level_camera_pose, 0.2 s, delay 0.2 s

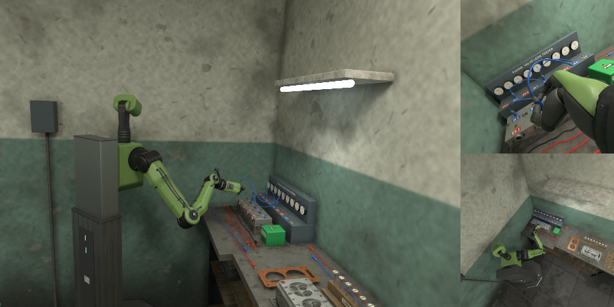R 73 514 1767, 30 49 82, 94 0 -35, 2, tips 18 35 106, 18 58 107, 7 45 62, -10 43 55. Base. Camera 1513, 1 16 99, 100 -5 0
R518628692530549582594500465002t500500500i500500500m500500500r500500500 B500500500

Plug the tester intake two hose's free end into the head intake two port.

R518636692531548582594500465000t501510495i502490494r500499501
